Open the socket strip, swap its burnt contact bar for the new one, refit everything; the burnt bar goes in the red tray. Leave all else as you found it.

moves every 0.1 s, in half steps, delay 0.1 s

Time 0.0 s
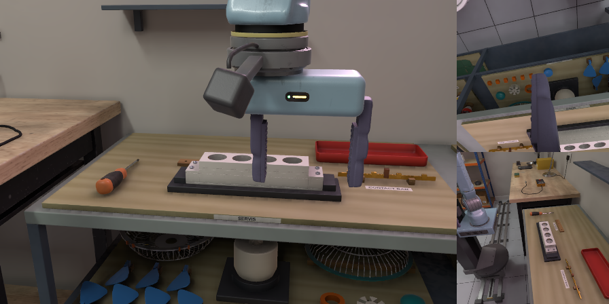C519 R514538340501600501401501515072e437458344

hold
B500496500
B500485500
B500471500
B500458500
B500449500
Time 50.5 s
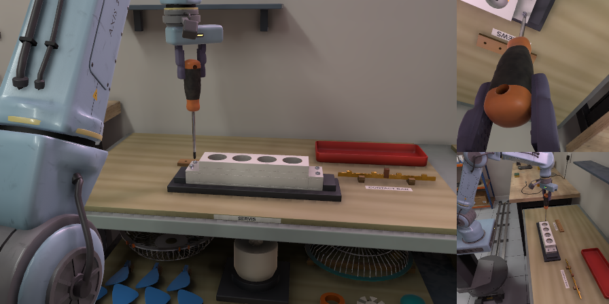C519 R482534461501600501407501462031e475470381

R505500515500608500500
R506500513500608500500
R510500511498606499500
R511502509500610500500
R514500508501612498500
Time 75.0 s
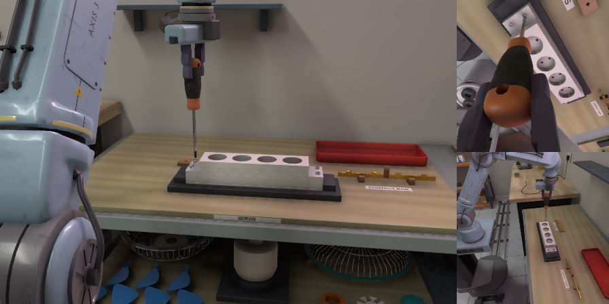C519 R489532465499600500548501588031e466473388

R571462486500544500500
R586480481500574500500
R590492477500596500500
R587498475500600500500
R584500473498602499500
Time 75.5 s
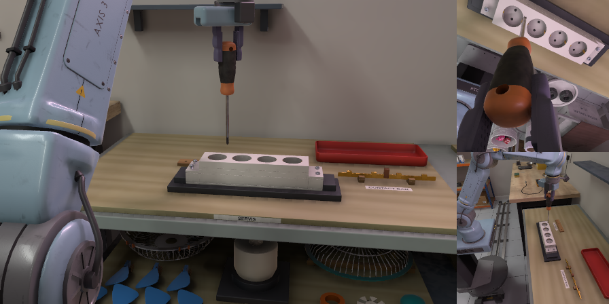C519 R512525459498600501594501533031e472475388

R579500472498602499500
R578500474501604498500
R576500473501604498500e524512510
R573500476500602500500e527516514
R573502478500602500500
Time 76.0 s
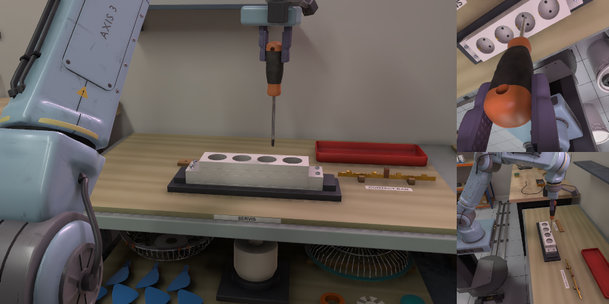C519 R533525452499600501580502440031e478478392

R572508480501594498500
R569522485499566497500
R554532490500540500500
R531538495500518500500
R508532498
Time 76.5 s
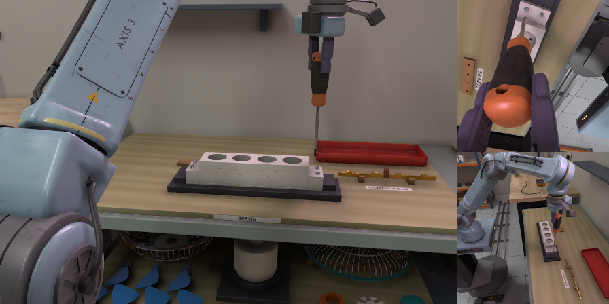C519 R548530449500600502537502407031e485484397

R497518501
R498506499500500500500
hold
hold
R501500503
R501502503
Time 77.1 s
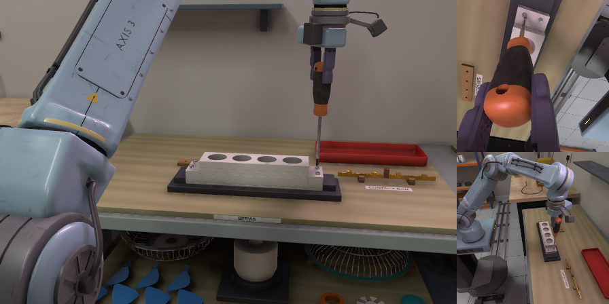C519 R548534449500600501536501407031e485485398

R500508500
R500510500
R500508500
hold
R500506500500500500500
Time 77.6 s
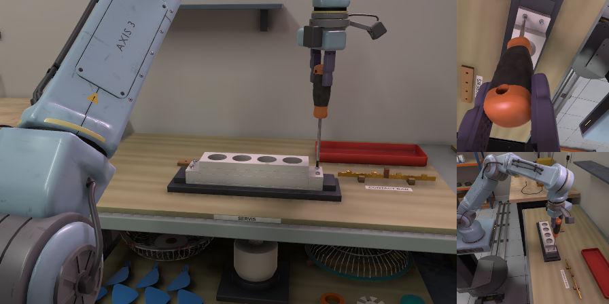C519 R548535449500600502536502407031e485485398

hold
hold
R505504503500454500500
R510504506500410500500
R514504508500394500500
R513504510500392500500
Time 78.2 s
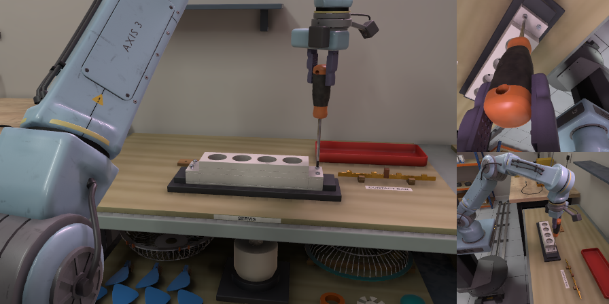C519 R550535450500600502578501438031e489485396

R511506513502390501500
R508506514502392501500
R502504515500392500500
R500502516500392500500
R498502515502392501500
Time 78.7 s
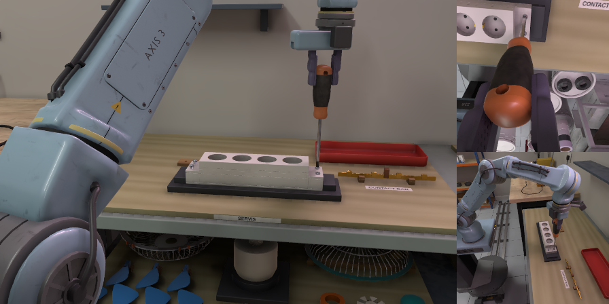C519 R551535453499600501594501535031e496487394

R496502514502390501500
R492502514502390501500
R490502513500390500500
R488502509502392501500
R487502506502392501500
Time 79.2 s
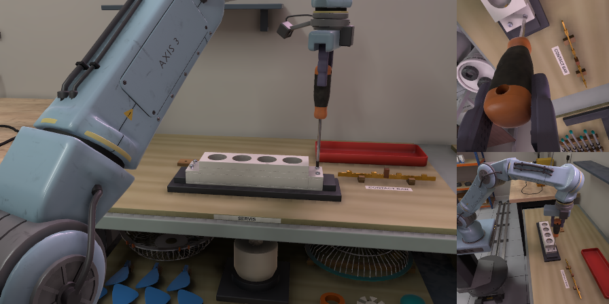C519 R549535456499600499519501598031e500488393

R485502502502390501500
R484502500502388501500
R486502496502388501500
R487502495499386502500
R488502493499386502500e512488472
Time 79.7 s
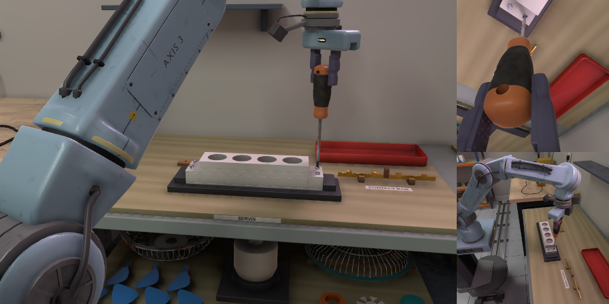C519 R545535456500600499424501565031e501485388

R491502488502388501500
R495502485501392503500
R496502486499392502500
R499502486500392500500
R502502485502394501500
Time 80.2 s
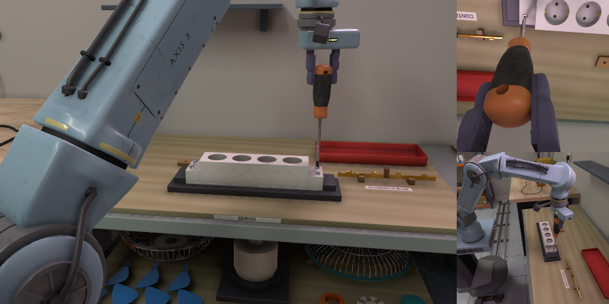C519 R544535453502600499403502476031e504482383

R505502487501394503500
R509502489499398502500
R510502492500400500500
R511502493500400500500
R513502494502402501500
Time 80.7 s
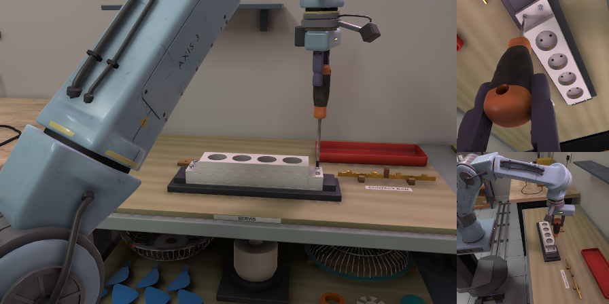C519 R546535449502600501475501403031e509481376

R515502498501402503500
R514500499500410500500
R509494501500444500500
R503488499502488501500
R495490501500540500500e496498500
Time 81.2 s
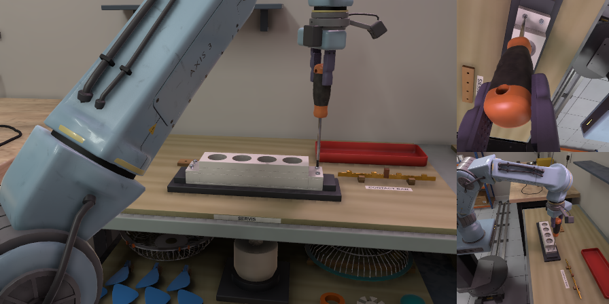C519 R548534449500600502535502406031e512483375

R487494502498578499500
R486498504500594500500
R488498505501598498500
R490498506500598500500
R489500510500600500500
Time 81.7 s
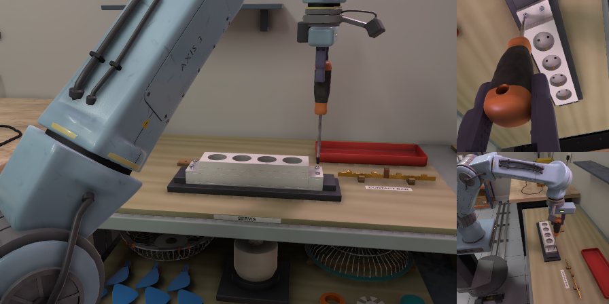C519 R545533450501600501453502412031e508481377

R491500511498602499500
R493500512498604499500
R496500514500608500500
R501500514500606500500
R502500515498608499500
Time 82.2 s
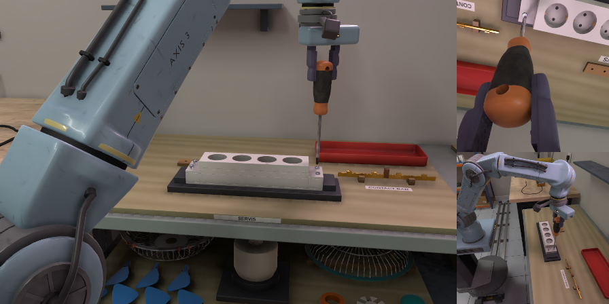C519 R544533453501600500402501482031e504481382

R504502514498608499500e496514523
R507500511500610500500
R513500510500612500500
R513500510498614499500
R512500507498612499500
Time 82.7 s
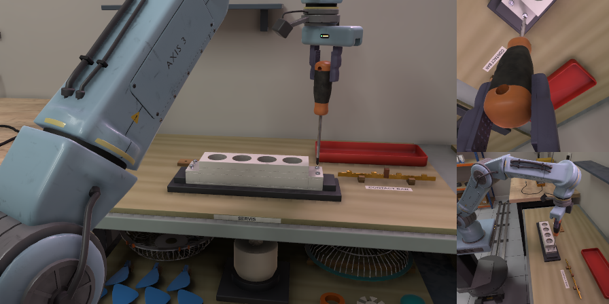C519 R546534456500600499443501582031e502486389

R515500502501612498500
R517500499500612500500
R515498495500608500500
R511500493500608500500
R511500490500608500500
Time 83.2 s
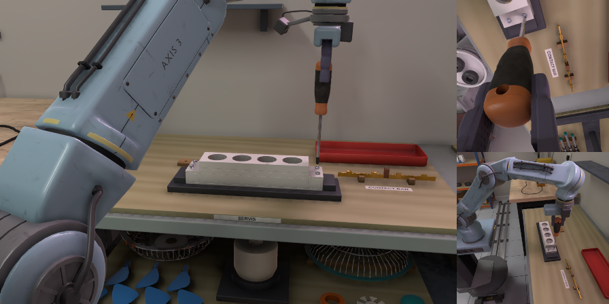C519 R550534456498600500544501590031e500488393

R509500489500606500500
R508500486498608499500
R504500486498608499500e487490499
R501500487500608500500e483488497
R498498485501606498500
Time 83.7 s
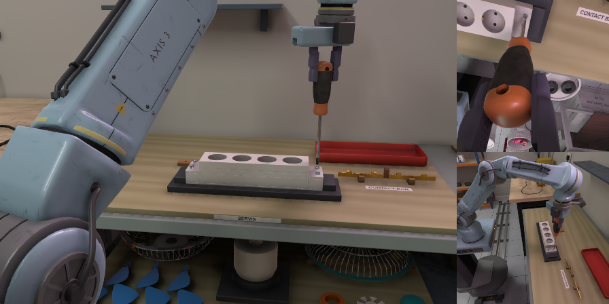C519 R552534452499600501599501510031e496486394

R495498485500606500500
R492500486500608500500
R490502489500608500500
R486500492498606499500
R487500495498600499500
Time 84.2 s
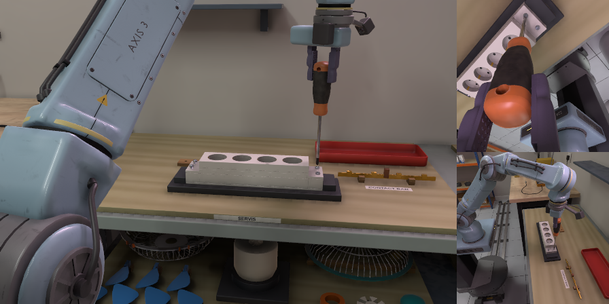C519 R549534449500600501561501421031e488485396

R492506498501562498500
R498512499501520498500
R501508498
R500504500500500500500
hold
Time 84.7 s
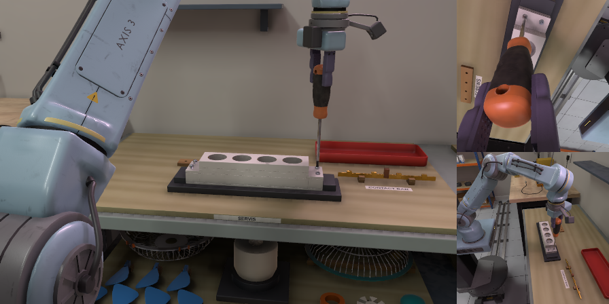C519 R548535449500600502537502407031e485485397

hold
R507502504500454500500
R513502505500410500500
R514502508500394500500
R512502512500390500500
R509502512500390500500
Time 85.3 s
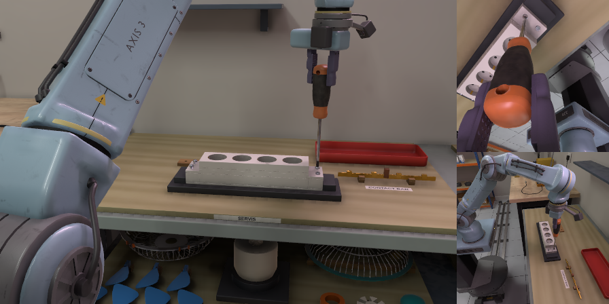C519 R550535450500600501584501446031e491485395

R508502514502390501500
R505502515502390501500
R501502517500394500500
R498502515502392501500
R495502513502390501500
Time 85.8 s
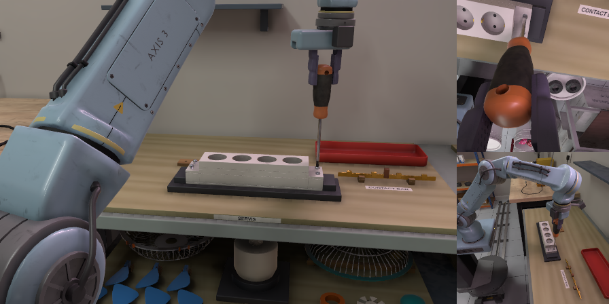C519 R551535454499600500590501544031e498487394

R492502514502392501500
R488502512500390500500
R488502509502390501500
R487502506502390501500
R485502505502388501500
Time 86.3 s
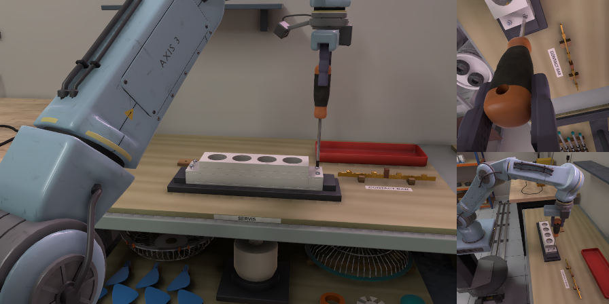C519 R549535456499600499508501600031e500487392

R486502501502390501500
R486502496502388501500e512488477
R487502495500388500500
R489502491502386501500
R491502488501390503500
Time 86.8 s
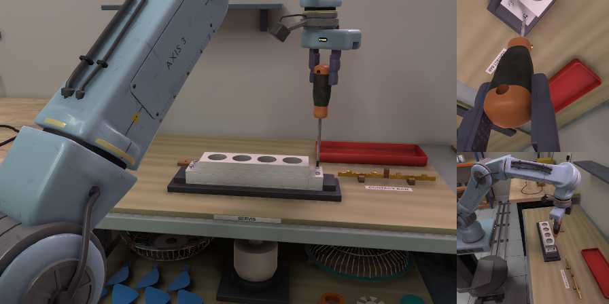C519 R545535455501600499417501556031e502484386

R494502487502390501500
R495502488500392500500
R499502486500392500500
R504502486501394503500
R505502487501396503500
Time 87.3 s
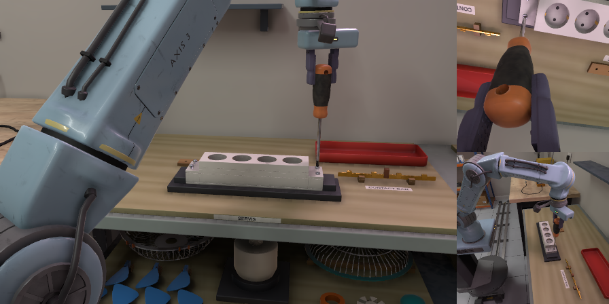C519 R544535452502600500410502457031e505481380

R506502490500398500500
R508502491500400500500
R513502494499400502500
R515502495501402503500e530510485
R514502496502402501500
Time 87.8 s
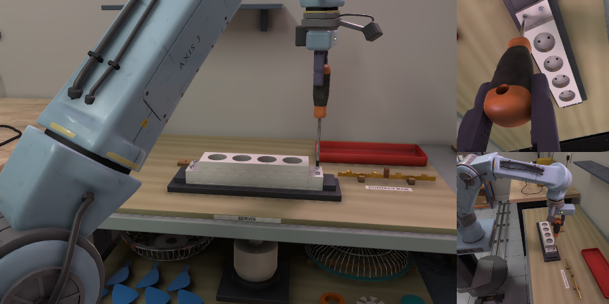C519 R546535449501600501484501401031e510482376

R513502498502408501500
R509494501500444500500
R503488502500488500500
R496488500500538500500
R488494500500580500500
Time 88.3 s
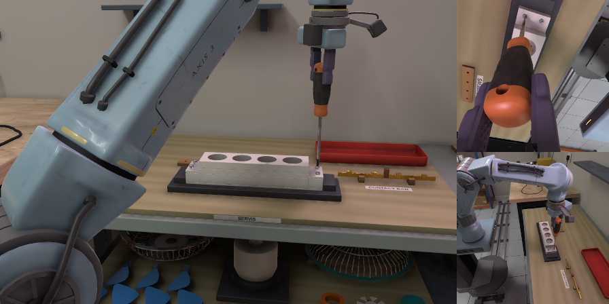C519 R548534449501600501532501405031e512483375

R486498504500598500500
R487498506500598500500
R489500507500600500500
R490500508498600499500
R491500511498602499500
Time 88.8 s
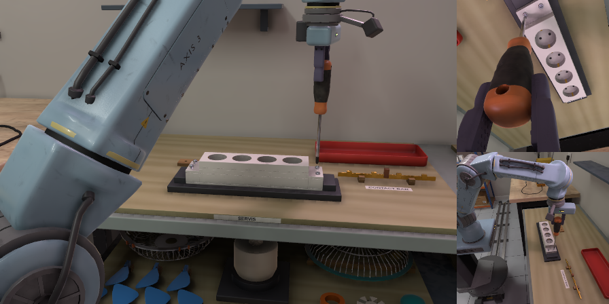C519 R545533450501600501444501417031e506481378

R493500512501602498500e490502517
R496500514501606498500
R501500514500608500500
R501500514498608499500
R505500512498610499500
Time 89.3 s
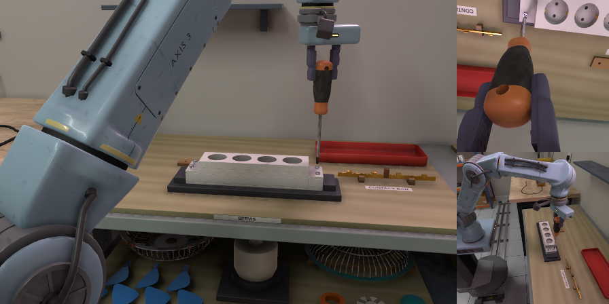C519 R544533453501600500400501491031e504482382

R508500514500612500500
R512500512500612500500
R514500508500612500500
R513500505500614500500
R515500502500612500500
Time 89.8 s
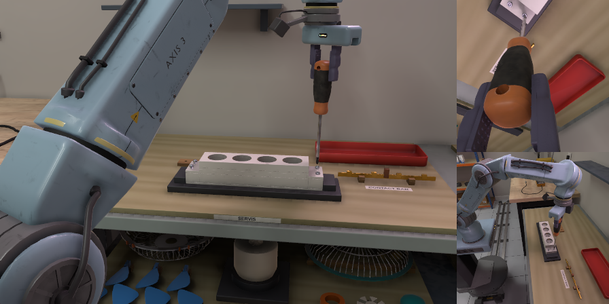C519 R547533456500600499452500588031e501486390

R514500499498612499500
R514500496498610499500
R513500494500610500500e499502502
R511500490500608500500
R510500487500606500500
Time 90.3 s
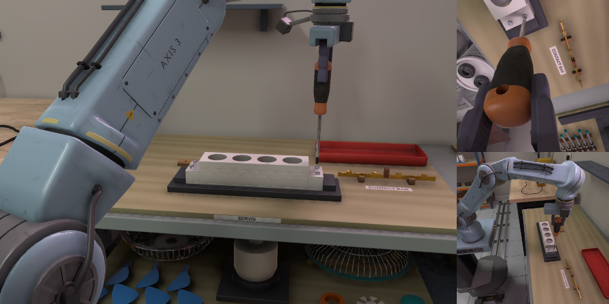C519 R550533456499600500552501585031e500488393

R505500487500608500500
R505500484500606500500
R502498485500606500500
R496498486498606499500
R494500487498608499500
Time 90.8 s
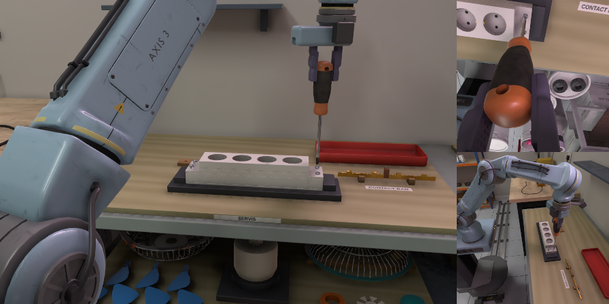C519 R552533452498600501600502500031e495486394

R493500489501606498500
R491500488501608498500
R487498490500608500500
R487500495500598500500
R492508498500560500500
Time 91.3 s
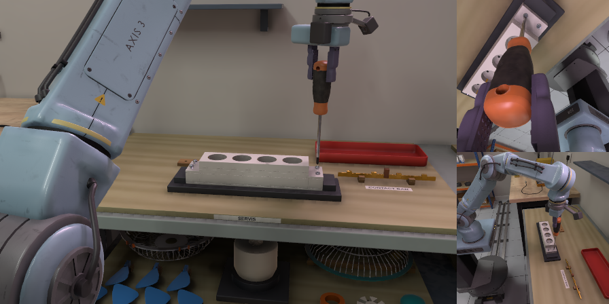C519 R549534449500600502553502415031e486485397

R496514500498522499500
R500510500
hold
hold
R508502502500454500500
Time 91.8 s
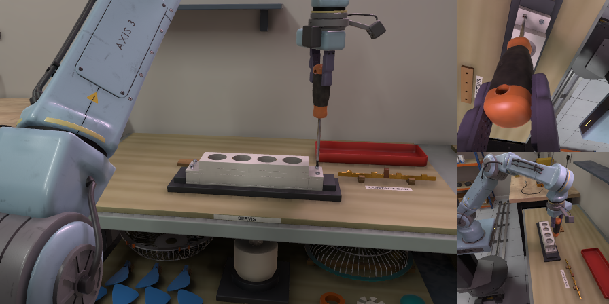C519 R548535449500600501536501407031e485485397

R513502505500408500500
R514502508501392503500
R511502509502392501500
R509502512502390501500
R507502516500392500500
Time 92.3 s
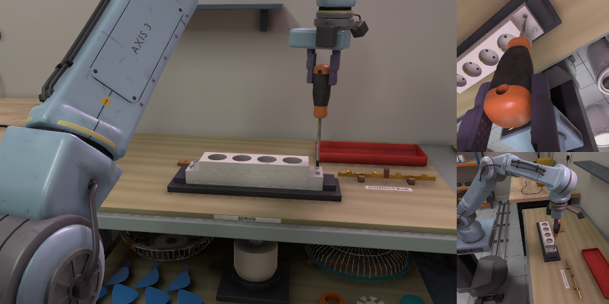C519 R551535450499600501590501456031e491485395

R504502516500392500500
R501502514502392501500
R498502515502392501500
R494502515502392501500
R492502514502392501500e520504491
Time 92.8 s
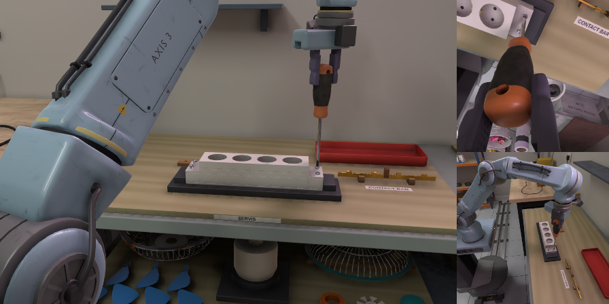C519 R551535454499600500578501562031e499488393

R491502511502394501500e518500490
R488502509501392503500
R484502507502390501500
R485502502502388501500
R486502501501386503500
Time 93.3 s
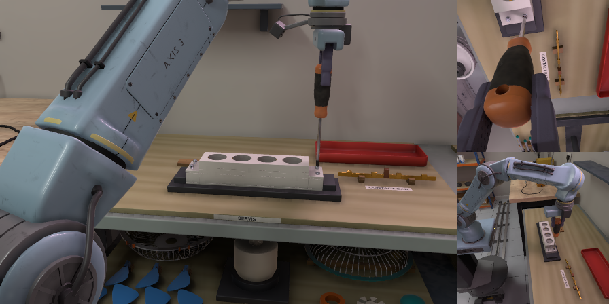C519 R548535456500600499488501599031e501487390

R485502498501388503500
R485502494502390501500
R487502490502386501500
R493502489501390503500
R494502487501392503500
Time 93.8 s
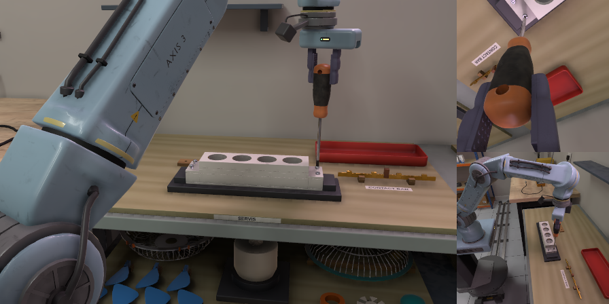C519 R544535455501600499407501536031e503483385

R496502486501392503500
R499502486499390502500
R501502487499392502500e521496473
R505502487502396501500
R510502487501398503500
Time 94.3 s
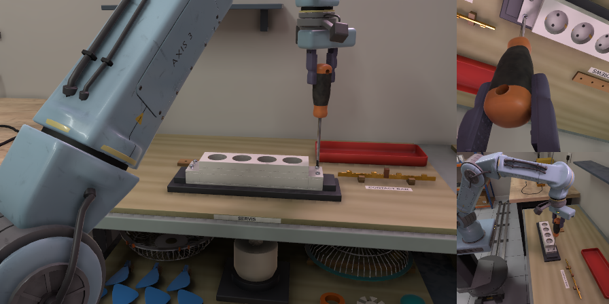C519 R544535451502600500420502440031e507481378

R511502490501398503500
R511502493500400500500
R513502494502402501500
R515502498501404503500
R514500499499408502500
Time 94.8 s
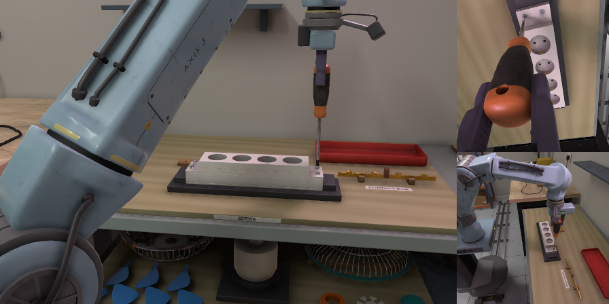C519 R547535449501600501502501400031e512482375

R509494501500442500500
R503488499502486501500
R496488500502540501500
R490494501500580500500
R486498504498596499500
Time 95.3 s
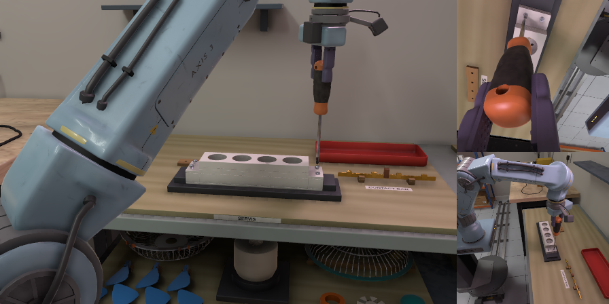C519 R548533449500600502516502401031e511482375

R487500506498598499500e483494509
R487500506501598498500e486494508
R490500508501600498500
R491498511500602500500
R495500513498604499500
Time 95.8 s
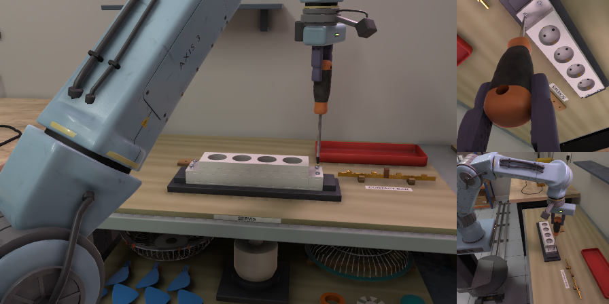C519 R544533451501600501430502429031e506481378

R496500514498608499500
R498500515500608500500
R504500514500606500500
R505500512500606500500
R506500513500610500500
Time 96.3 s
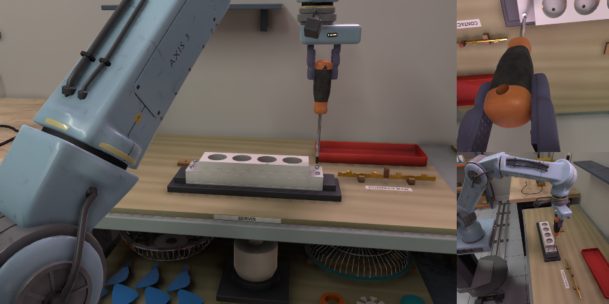C519 R544533454501600499401501512031e503483384

R510500511498610499500
R514502508498612499500
R515500506500612500500
R515498502500612500500e503512511
R514500499500610500500
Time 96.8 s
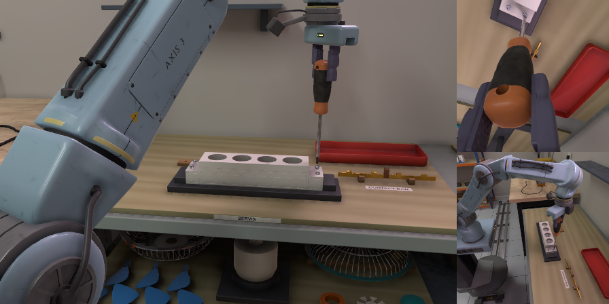C519 R547533457499600499462500593031e501487390

R515500495500610500500
R513500494500608500500
R511500490498608499500
R510500487498606499500
R505500487500608500500
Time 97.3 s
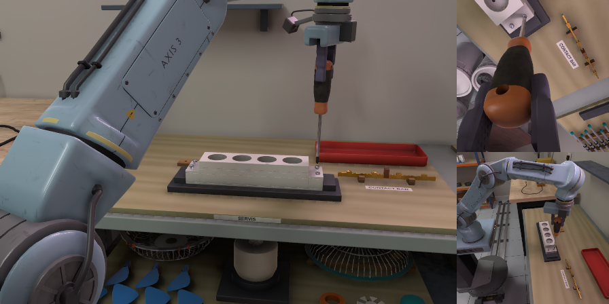C519 R551533455499600500561501580031e500488393

R504500486500606500500
R501498487501606498500
R498500485501606498500
R495500485500608500500
R494500487500608500500
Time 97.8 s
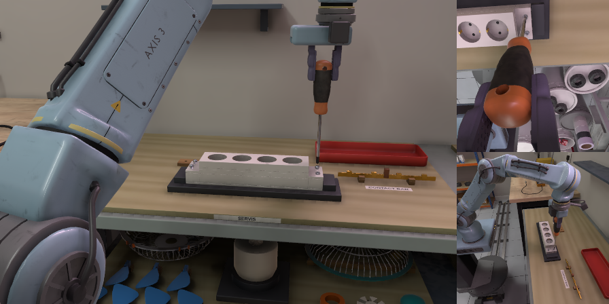C519 R551533451499600502598501480031e493485394

R490500489500606500500e474494505
R486498492500608500500e471494506
R487500495498600499500e471498510
R492506498498562499500
R498512499500520500500
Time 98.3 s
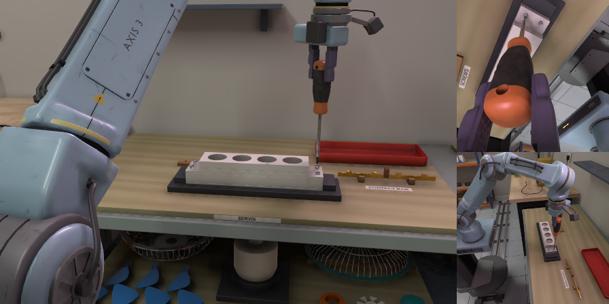C519 R548534449500600501540501408031e486484396

R501510498
hold
hold
R500502500500500500500
hold
hold
